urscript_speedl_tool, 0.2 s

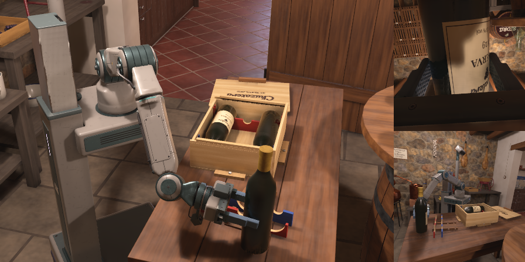R 145 779 934, 95 16 -26, 27 0 96, 73. Base. Camera 913, 0 50 86, 100 0 0

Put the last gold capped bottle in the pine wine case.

speedl(in_tool([-0.107, 0.106, -0.043, -0.44, 0.42, -0.09]), a=5)
rq_move(110)
set_base([0.000, 0.000, 0.00])
